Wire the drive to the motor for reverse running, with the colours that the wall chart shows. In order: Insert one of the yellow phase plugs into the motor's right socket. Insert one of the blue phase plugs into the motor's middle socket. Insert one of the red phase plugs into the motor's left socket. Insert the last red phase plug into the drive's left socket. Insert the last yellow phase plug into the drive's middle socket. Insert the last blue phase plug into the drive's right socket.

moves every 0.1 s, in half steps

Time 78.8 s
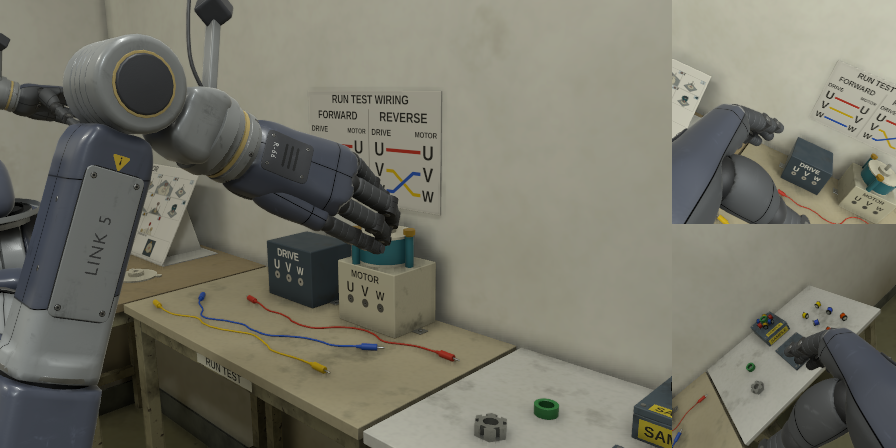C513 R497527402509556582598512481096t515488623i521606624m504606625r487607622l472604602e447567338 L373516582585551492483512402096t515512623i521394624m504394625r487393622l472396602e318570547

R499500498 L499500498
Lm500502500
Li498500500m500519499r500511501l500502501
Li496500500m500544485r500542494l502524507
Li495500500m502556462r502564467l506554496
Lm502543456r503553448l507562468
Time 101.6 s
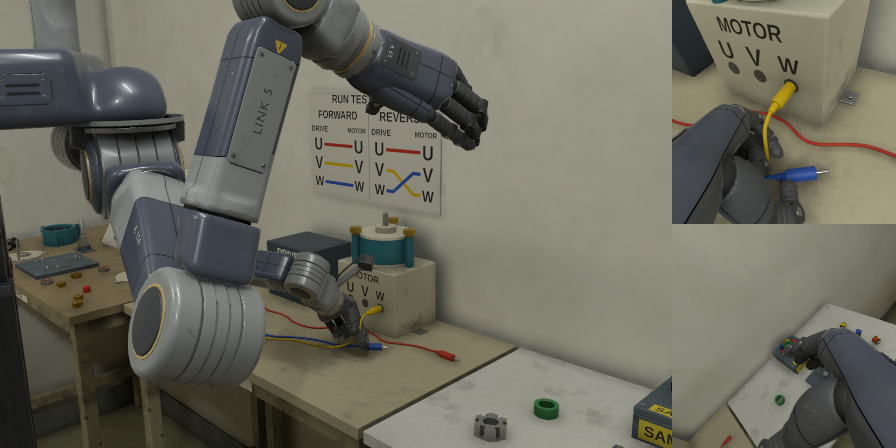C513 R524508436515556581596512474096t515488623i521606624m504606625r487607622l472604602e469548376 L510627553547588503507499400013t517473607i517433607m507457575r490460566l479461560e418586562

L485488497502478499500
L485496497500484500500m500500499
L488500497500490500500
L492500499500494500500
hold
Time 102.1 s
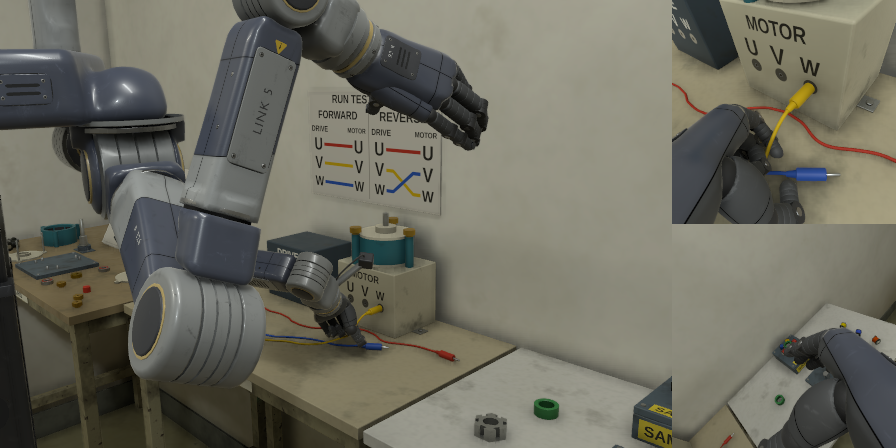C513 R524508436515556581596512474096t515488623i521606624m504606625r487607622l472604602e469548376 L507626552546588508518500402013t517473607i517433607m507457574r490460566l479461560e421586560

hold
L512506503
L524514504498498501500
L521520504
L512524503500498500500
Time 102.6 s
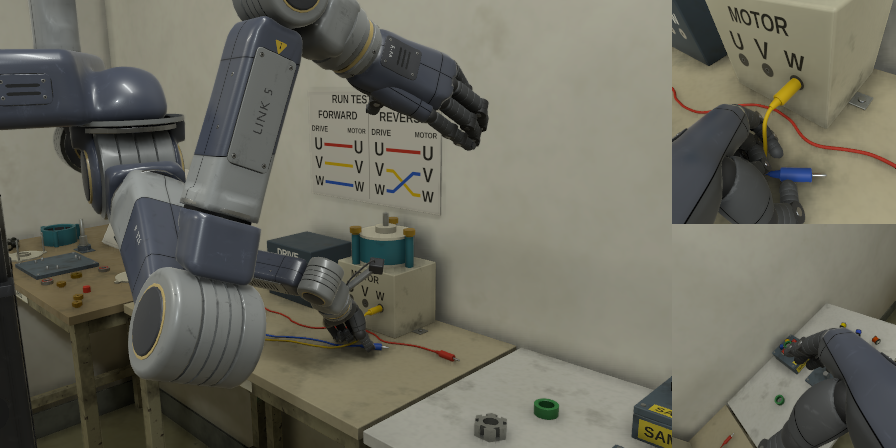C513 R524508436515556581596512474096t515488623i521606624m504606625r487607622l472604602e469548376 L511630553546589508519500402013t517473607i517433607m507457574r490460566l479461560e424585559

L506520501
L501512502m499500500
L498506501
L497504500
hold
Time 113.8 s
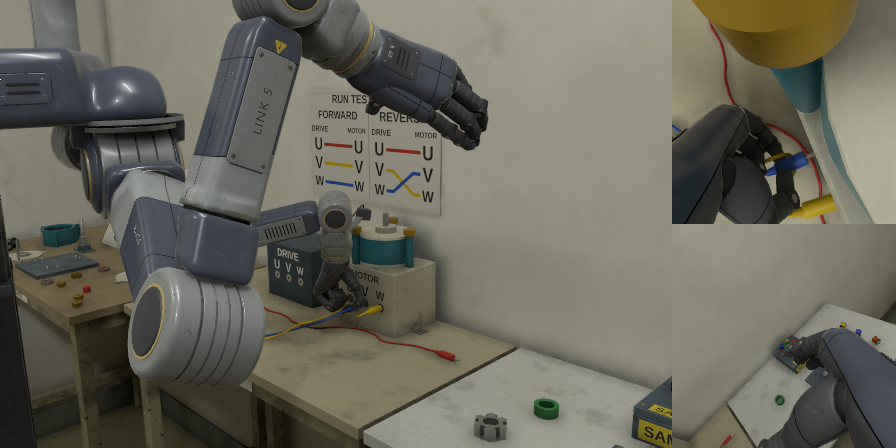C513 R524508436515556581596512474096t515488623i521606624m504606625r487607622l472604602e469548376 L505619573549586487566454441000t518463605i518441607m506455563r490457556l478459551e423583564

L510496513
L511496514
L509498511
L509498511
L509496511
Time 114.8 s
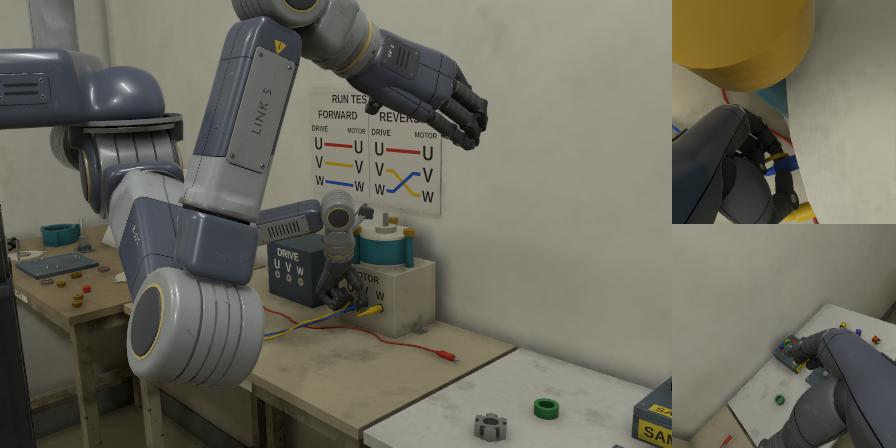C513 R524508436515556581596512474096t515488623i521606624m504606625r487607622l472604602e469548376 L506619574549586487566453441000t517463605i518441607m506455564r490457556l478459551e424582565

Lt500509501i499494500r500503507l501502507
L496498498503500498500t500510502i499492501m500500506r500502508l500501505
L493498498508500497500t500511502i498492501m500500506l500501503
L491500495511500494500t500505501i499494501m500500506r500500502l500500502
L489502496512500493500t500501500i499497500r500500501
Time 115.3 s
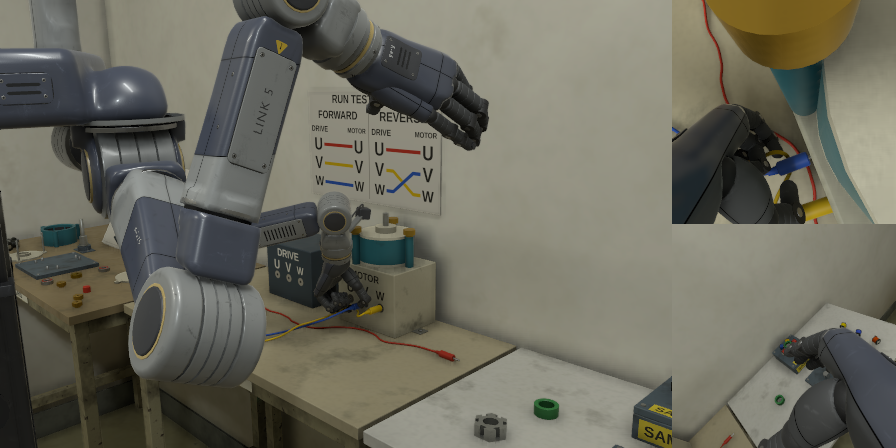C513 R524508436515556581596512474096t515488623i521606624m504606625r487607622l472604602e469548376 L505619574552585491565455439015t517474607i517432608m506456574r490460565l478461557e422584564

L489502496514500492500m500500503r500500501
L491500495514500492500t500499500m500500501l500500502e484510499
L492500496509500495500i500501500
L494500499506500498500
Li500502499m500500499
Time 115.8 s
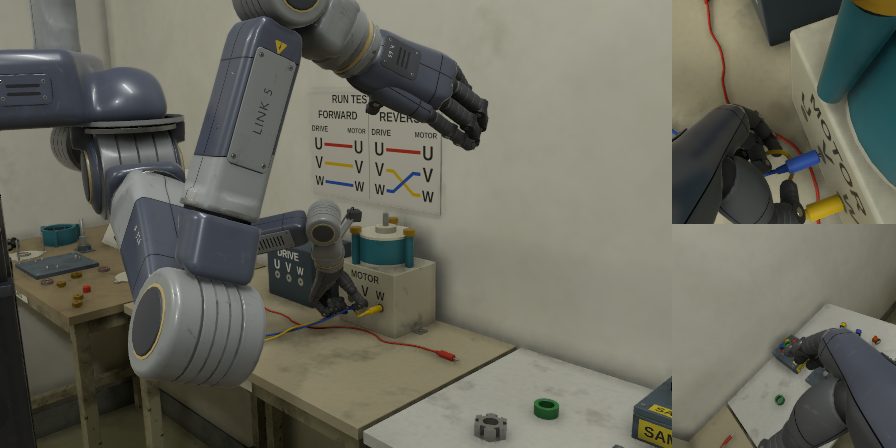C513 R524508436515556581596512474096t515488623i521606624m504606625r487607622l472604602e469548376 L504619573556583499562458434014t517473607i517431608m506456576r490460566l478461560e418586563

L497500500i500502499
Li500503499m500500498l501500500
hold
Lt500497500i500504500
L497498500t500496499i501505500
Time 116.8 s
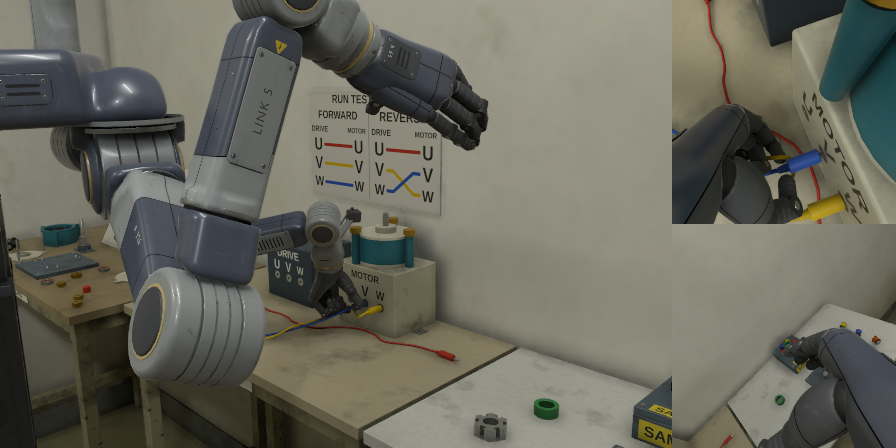C513 R524508436515556581596512474096t515488623i521606624m504606625r487607622l472604602e469548376 L504620573556583500562458434004t518468607i518440608m506457574r490460566l479461560e418586563

Lt500497500i501506500
Lt500497500i501506499
Lt500497500i501506499
Lt500502499i501507498
Lt500499499i500504498
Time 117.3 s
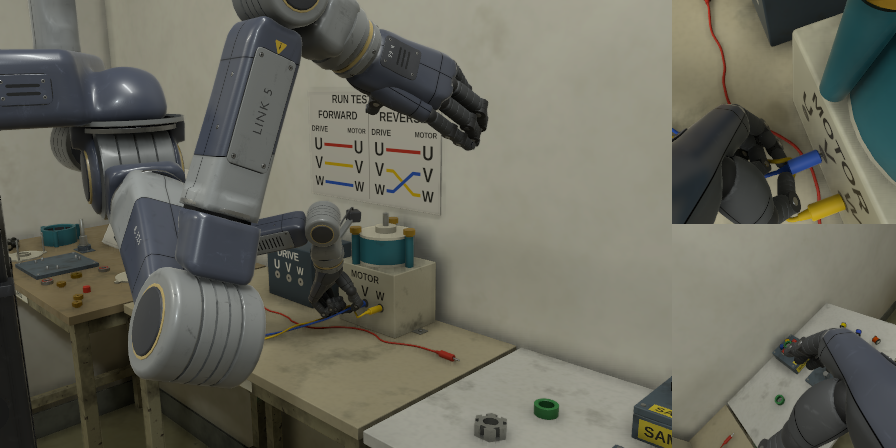C513 R524508436515556581596512474096t515488623i521606624m504606625r487607622l472604602e469548376 L503620573556583500562458434000t517465607i519445609m506457574r490460566l479461560e418586563

Lt501490494i502511493m500500498r500499498l500500498
Lt502481489i504517487m500500497r500500497
Lt503477486i505520484m500500497l501500497
L500498503t503477485i504522482m500500497r500500497
Lt503479487i504520484m500500497r500500497l501500497
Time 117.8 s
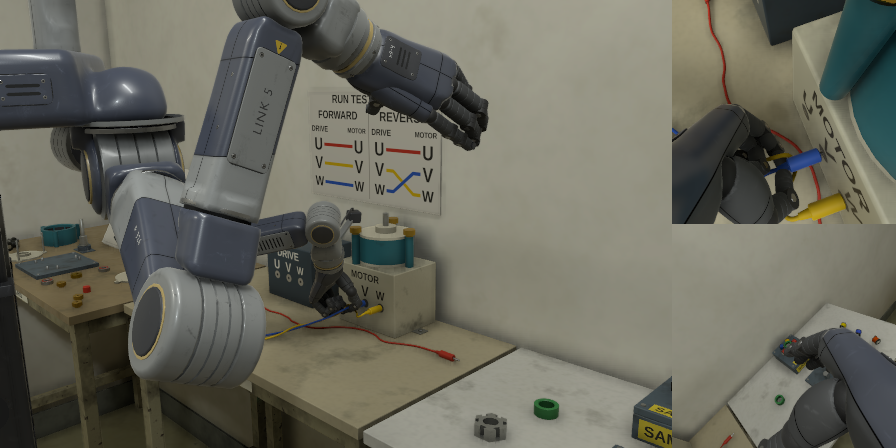C513 R524508436515556581596512474096t515488623i521606624m504606625r487607622l472604602e469548376 L504620572556583500562458434000t517462604i519448607m506456571r490460563l479461557e418586563

Lt503484491i504517488m500500497r500500497
Lt503482489i504519486m500500497r500500497l500500498
Lt504480487i505521484m500500497r500500497l500500498
Lt503478485i505522482m500500497l500500498
L501498504m500500497r500499498l500499498
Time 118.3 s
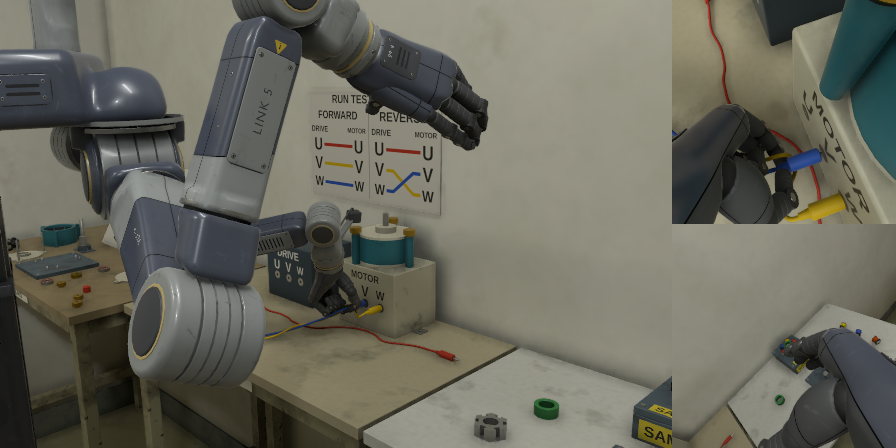C513 R524508436515556581596512474096t515488623i521606624m504606625r487607622l472604602e469548376 L504620572556583500562458434000t517461604i519448608m506456566r491460559l479461553e418586563

Lm500500497
L502496506t504479486m500499498r499499498l500499499
L505496509
L509496511
L511496514r500498499l500499499
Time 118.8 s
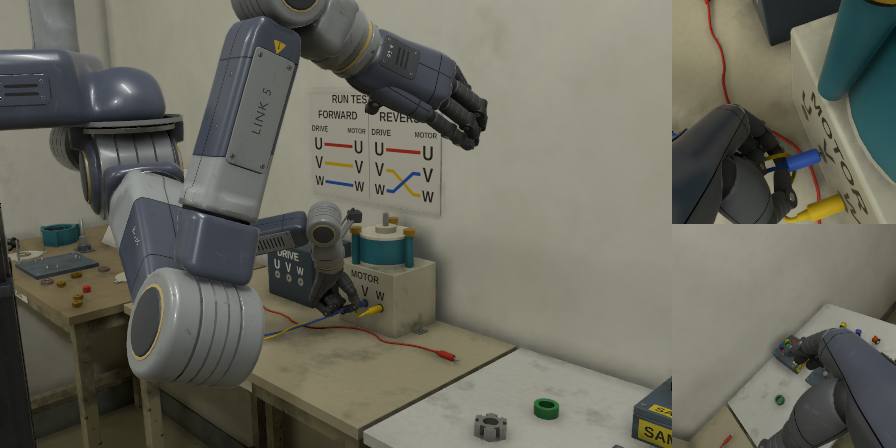C513 R524508435515556582596512474096t515488623i521606624m504606625r487607622l472604602e469548376 L504620573555583500563458434000t517461604i519448608m506455563r490459557l479459552e419586563

L515496519
L520494522
L519494521
hold
L505488516
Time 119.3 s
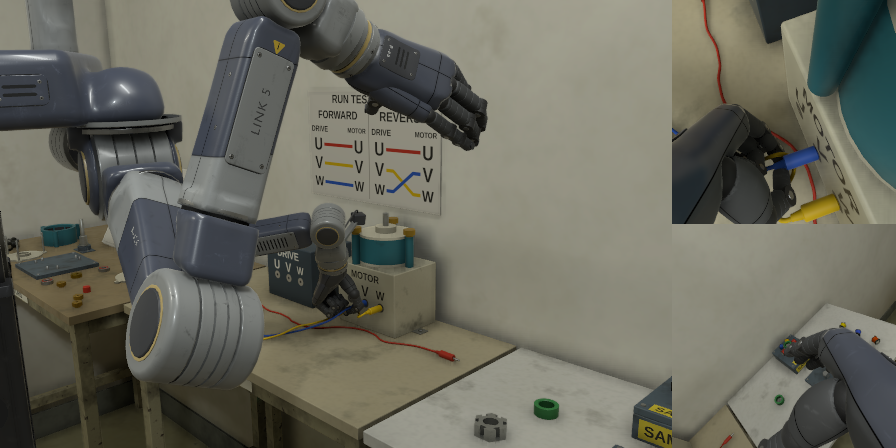C513 R524508435515556582596512474096t515488623i521606624m504606625r487607622l472604602e469548376 L505621573555584500563458434000t516459604i520450606m507455563r490457556l478458551e420585563

L500486510t505480487i505521484
L500488510
L500488510t505479485i505521482
hold
hold
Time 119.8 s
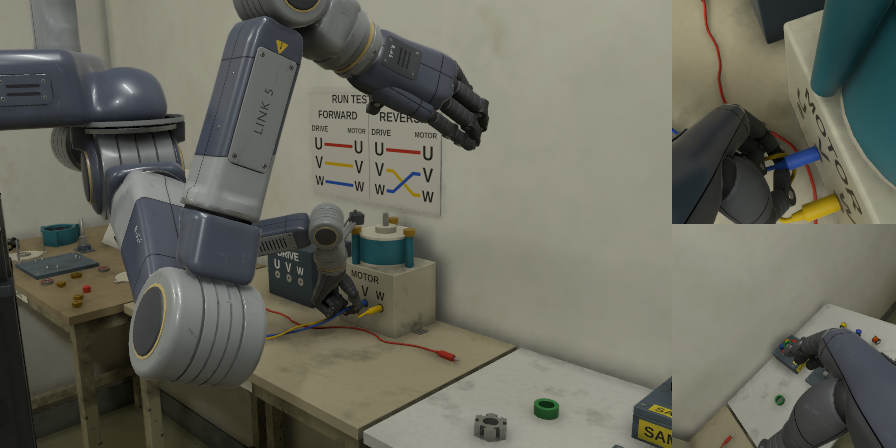C513 R524508436515556581596512474096t515488623i521606624m504606625r487607622l472604602e469548376 L505621573555583500563458434000t516459605i519450607m507455563r490457556l478458551e419586563

L499494506t505478484i505522481
L496498501
L496500501
L496498501
Lt505479486i505520483m500500499
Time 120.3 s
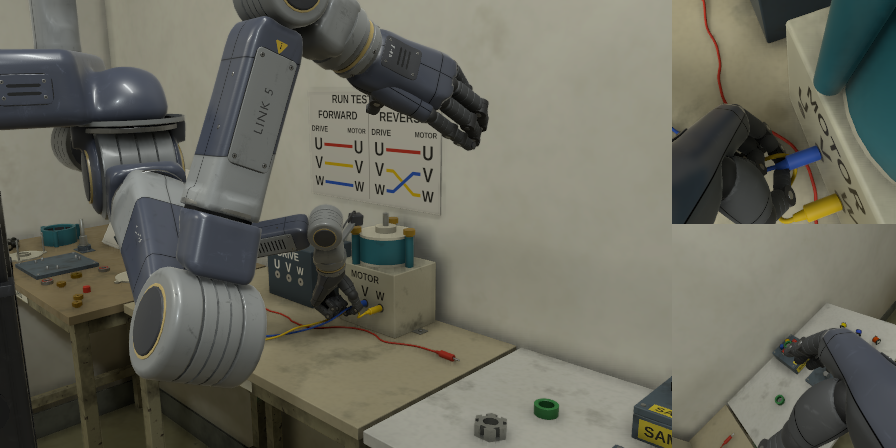C513 R524508436515556581596512474096t515488623i521606624m504606625r487607622l472604602e469548376 L505621573556583500562458434000t516459605i520451607m507455563r490457556l478458551e419586562

Li505519483
Lt504482488i504517485m500499499r500499499
L498498501t503490494i502508492m500500502r500500501l500500501
L500498503t501508500i499489499m500501507r500502506l501502505
L498498504t500518501i497478500m500501507l500501505
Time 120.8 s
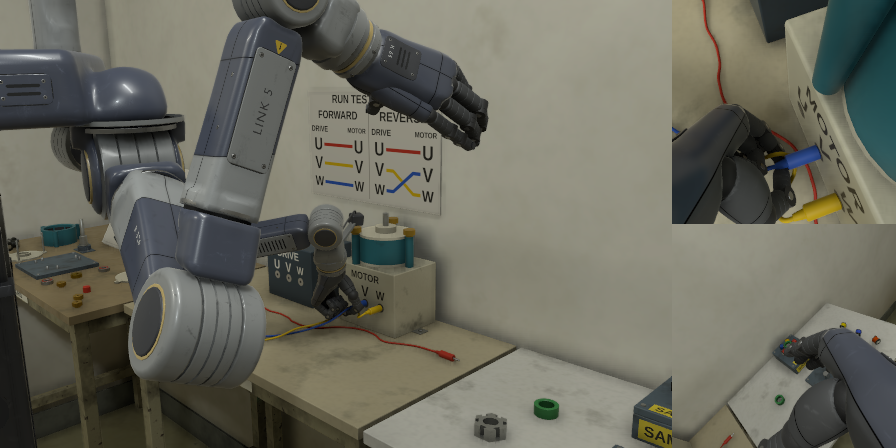C513 R524508436515556582596512474096t515488623i521606624m504606625r487607622l472604602e469548376 L505621573556583500562458434000t516461605i519447606m507456566r490459559l479460554e419586562

L495496504t500521503i497476500m500501510r500502508l501502507
L492496503t500517503i497477500m500500507
L492494503500502500500t500509501i499490500m499500507r500500504
L489486506505508504500t500503499i500498500m499499505
L485480507511512507500m500500501r500500501
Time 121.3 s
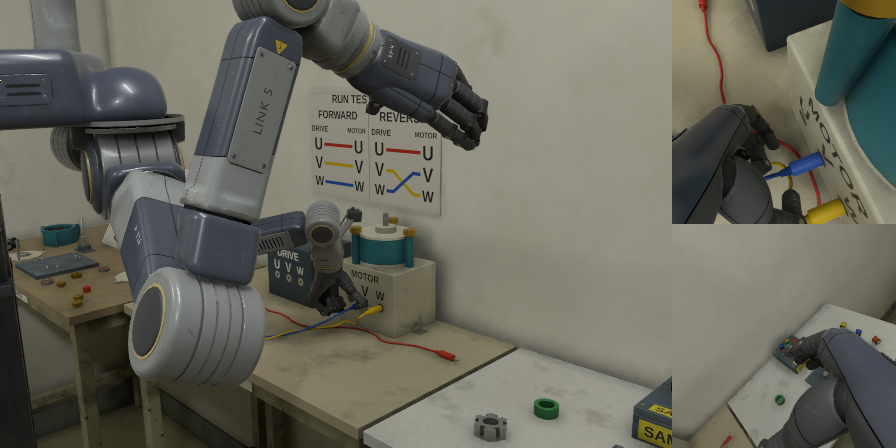C513 R524508436515556581596512474096t515488623i521606624m504606625r487607622l472604602e469548376 L503619574554584500560461430027t516481607i516423607m506456577r490460566l479461559e418586563

L485476507512514509500t500500499m500500499
L487476505512516509500m500500498
L487474503513516510500m500500498
L490474500513514510500
L492478499511512507500e505488513
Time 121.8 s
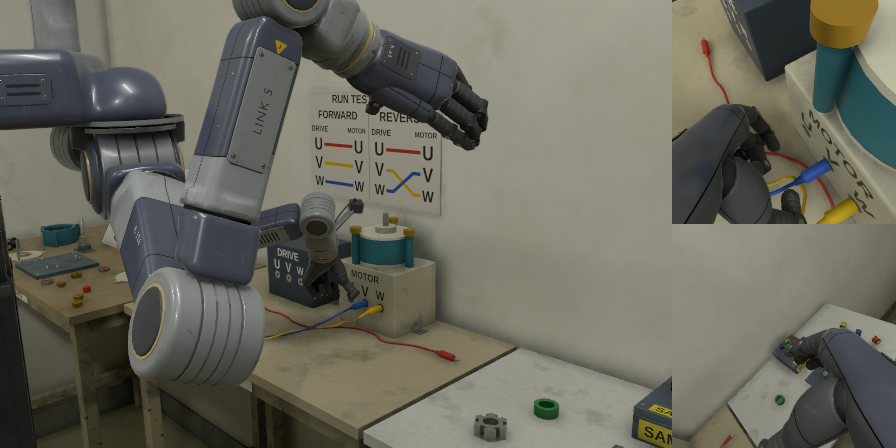C513 R524508436515556582596512474096t515488623i521606624m504606625r487607622l472604602e469548376 L500612575547588503553475419026t516481606i517424607m506456574r490460566l479461559e418585565

L494482499506508505500
L497490500502504503500
hold
hold
hold
L507496492502508499500t500495500i500505500
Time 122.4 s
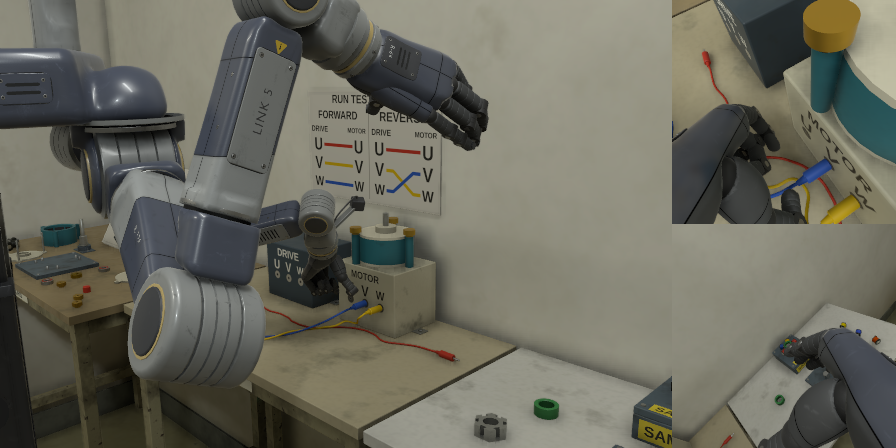C513 R524508436515556581596512474096t515488623i521606624m504606625r487607622l472604602e469548376 L500611575545589504551478417026t516481606i517424607m506456574r490460566l479461559e419584567

L518492478503520498500
L532492457506536495500
L543492438509548495500i501505501
L547498427509554495500e514494502
L549502423509558495500t500503500i500501500e512492503
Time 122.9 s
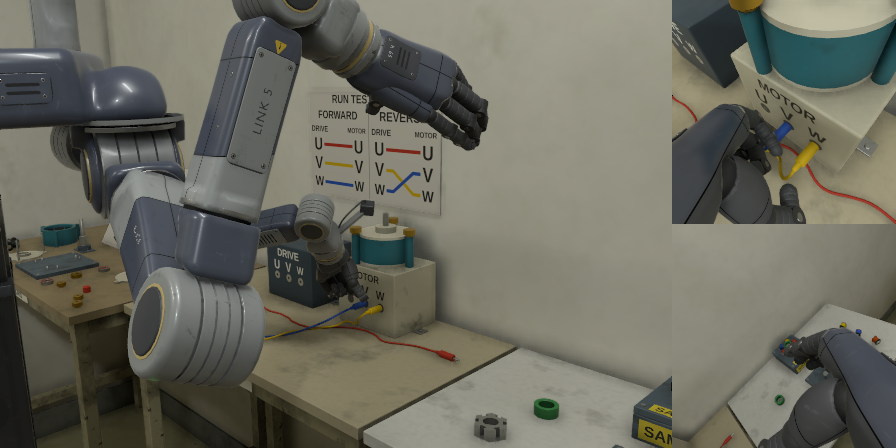C513 R524508436515556581596512474096t515488623i521606624m504606625r487607622l472604602e469548376 L510609561547588493517483403017t516476606i517432608m506456574r490460566l479461559e421583566

L552510424509560495500t501496498i501506497m500500499r500500499l500500499e511492501
L556516429508560494500t501498500i500501500m500500501r499500500l500500501e514490502
L562522436508558494500t501496500e518488504
L568528444509558493500t500496499i500504499m500500499r500500499l501500500e524484504
L573534461511558494500t501488496i502512494m500500497r500500497l500500497e528478506
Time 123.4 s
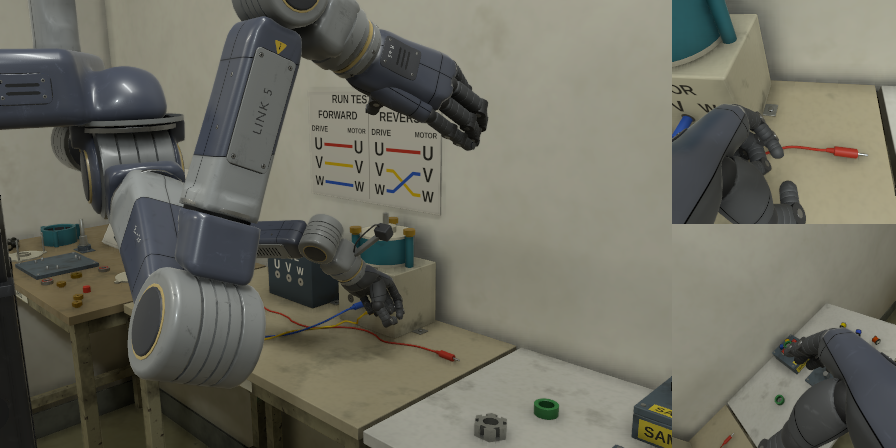C513 R524508436515556581596512474096t515488623i521606624m504606625r487607622l472604602e469548376 L527615541542587475461492408013t517473606i518434608m506456574r490460566l479461560e426579567

L575534479509556495500t500500501i500499500m500501500r501500500l500500499e532472508
L568530496506548495500t500503502m500500501r500500501l500500501
L553524507505538496500m500500502
L535516509502526496500
L520510510502514496500
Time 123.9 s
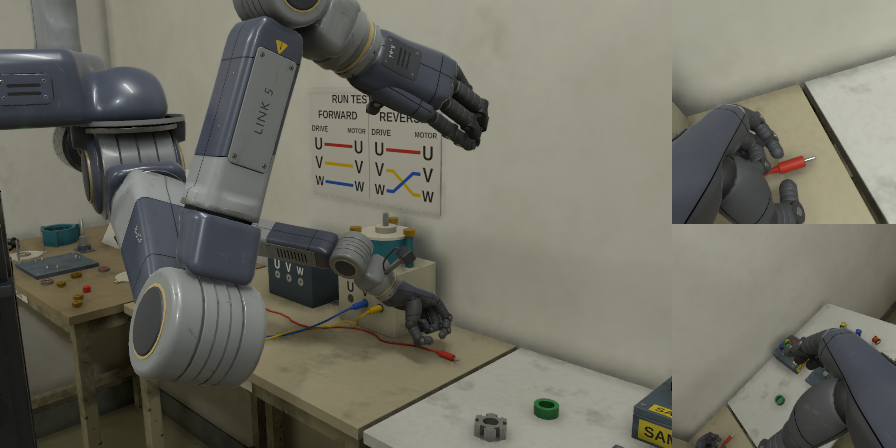C513 R524508436515556581596512474096t515488623i521606624m504606625r487607622l472604602e469548376 L543623538532588465427499431013t517473607i518433607m506457574r490460566l479461560e434573568

L508504507
hold
hold
L505512506500500500500
L511526511
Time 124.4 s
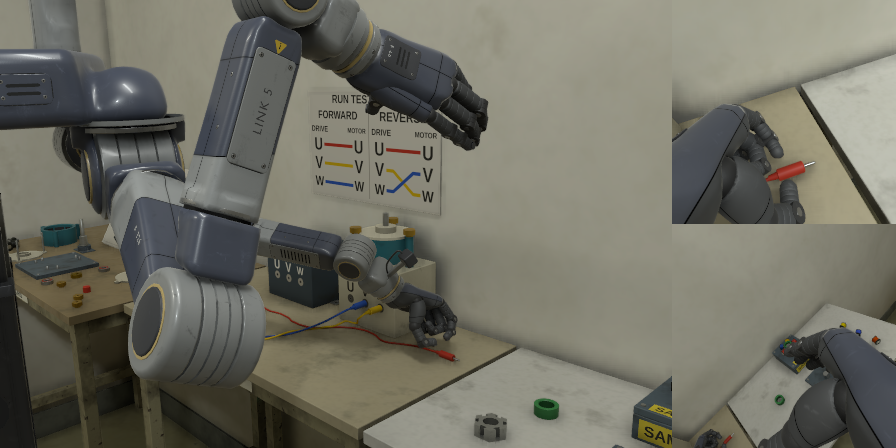C513 R524508436515556581596512474096t515488623i521606624m504606625r487607622l472604602e469548376 L545624539532588465426500433013t517473607i518433607m506457574r490460566l479461560e435572567

L509532511
L506532508
L501524504
L498514501
L497506500
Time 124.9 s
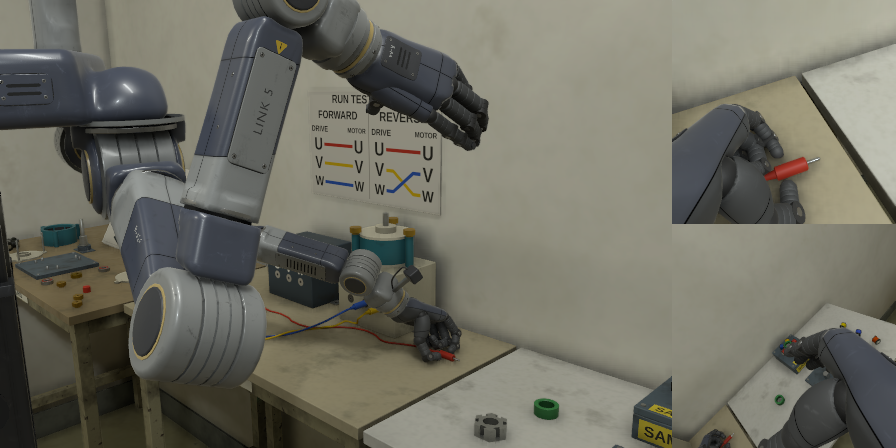C513 R524508436515556581596512474096t515488623i521606624m504606625r487607622l472604602e469548376 L547632541532588465426500433013t517473606i518433607m506457574r490460566l479461560e437573565

hold
hold
Lt500496500i500504500
Lt500495500i500505500
hold
Li500505500
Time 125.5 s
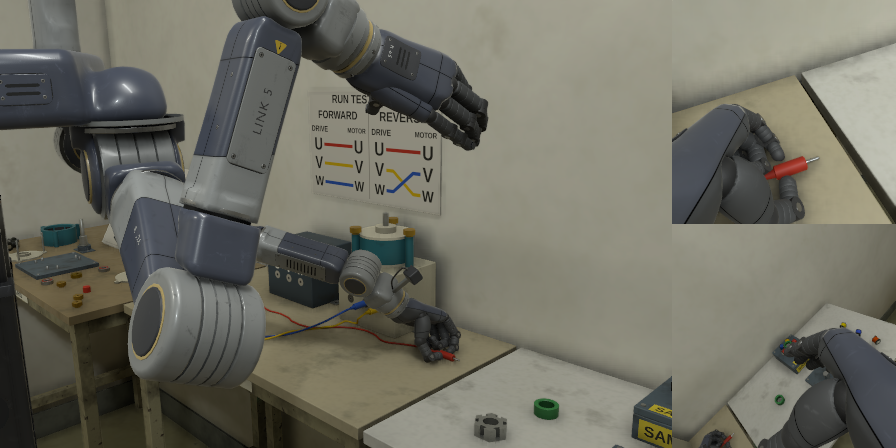C513 R524508436515556581596512474096t515488623i521606624m504606625r487607622l472604602e469548376 L547632541532588465426500433007t518469606i518437608m506457574r490460566l479461560e437573565

Li500505500
Lt499499500
Lt499498500i500505500
L497502502498500501500t499501500i500501500
L497500502t501492496i502508495m500500499r500500499l500500499
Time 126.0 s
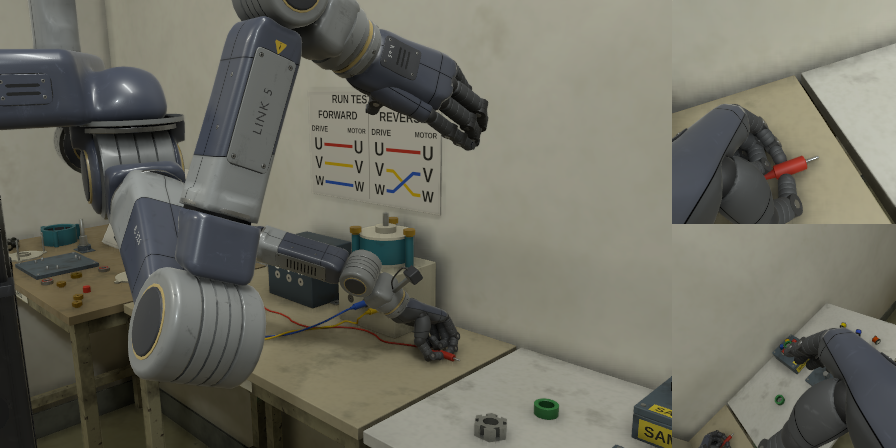C513 R524508436515556581596512474096t515488623i521606624m504606625r487607622l472604602e469548376 L547632541532588465425500433003t518468606i518442608m506457574r490460566l479461560e437573565

L496498501t502483491i504515490m500500497r500500497l501500497
L496490501t503476486i505520485e502494506
L497480500t502482490i504516490m500500497r500500497e502492509
L496468498t501485492i503514492m500500497r500500497l501500497e500492510
L495464497t501490495i502511495m500500497e499494511
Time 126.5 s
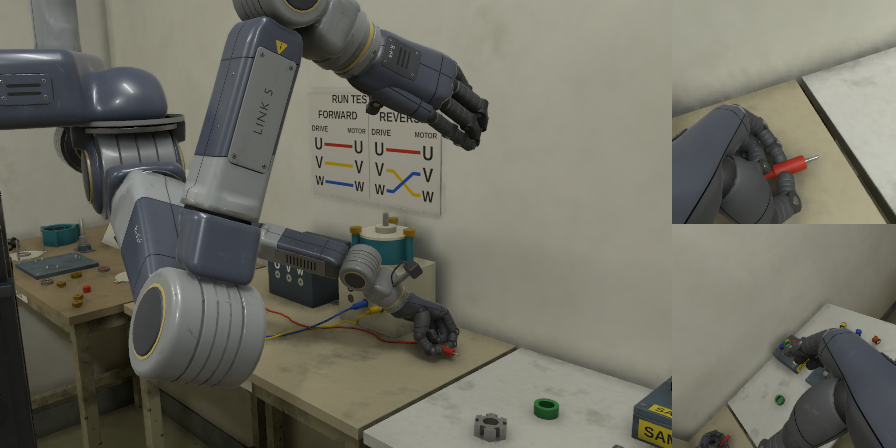C513 R524508436515556581596512474096t515488623i521606624m504606625r487607622l472604602e469548376 L547629540531588465426500433000t518465605i518443607m506457570r490460562l479461556e437572566

L494474499m500500497r500500497e501494507
Lm500500497r500500497l500500498
hold
Lm500500497r500499497l500500498
hold
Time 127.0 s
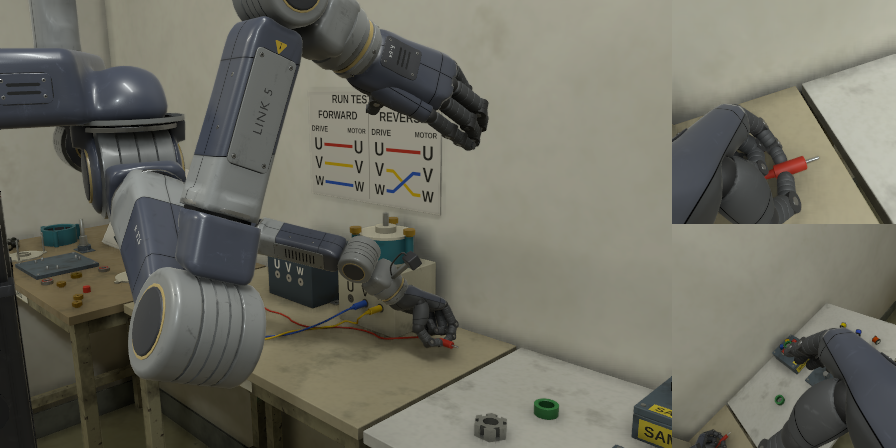C513 R524508436515556581596512474096t515488623i521606624m504606625r487607622l472604602e469548376 L546626540531588465426500433001t518465606i518443608m506456565r490460558l479461553e436571567

L488492501497492500500
L473482501494484499500m500499498r500499499l500499499
L451472503490470500500
L434466506486458501500t501489494i502511493r499499499
L424464513484452502500t502486492i503514491m500499499r499499499l500499499
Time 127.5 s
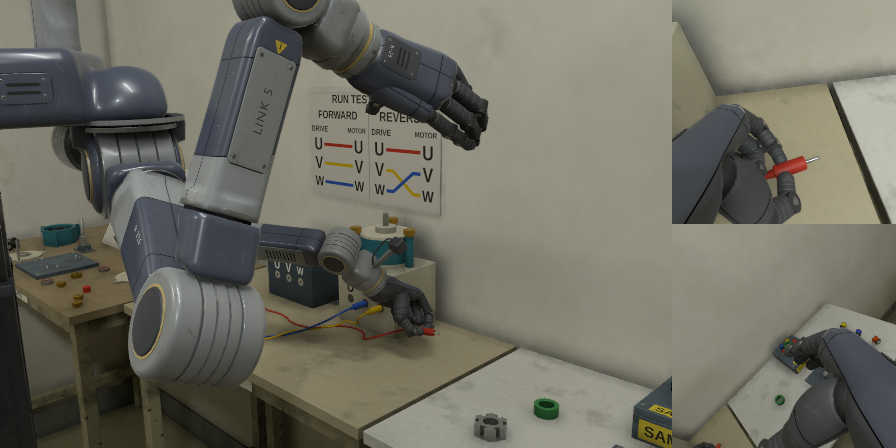C513 R524508436515556582596512474096t515488623i521606624m504606625r487607622l472604602e469548376 L535619541540585466446493416001t518465606i518443608m506455563r490459557l479460552e429577568

L419466520482448504500t502484491i504516490e458530498
L418468526481448502500t502482489i504518488r500498499l500499500e459528496
L419474530483448501500t503480487i505519486l500499500
L421480536482448504500t503477485i505521484
L422484540482448504500
